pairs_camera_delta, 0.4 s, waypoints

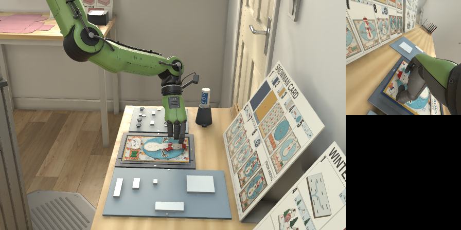R 20 76 1237, 2 90 44, 9 43 -90, 25, tips 16 19 107, 16 75 107, 6 43 74, -10 40 66. Base. Camera 645, 2 -89 -45

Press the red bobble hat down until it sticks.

position x=+2 y=+21 z=-11 rotation rx=-1.3 ry=+3.0 rz=+3.2 grip=-1 thumb thumb_x=-1 thumb_y=+0 thumb_z=+0 index index_x=+0 index_y=+1 index_z=+0 middle middle_x=+0 middle_y=+0 middle_z=+0 ring ring_x=+0 ring_y=+0 ring_z=+0 | base forward=+0 left=+0 turn_left=+0.0
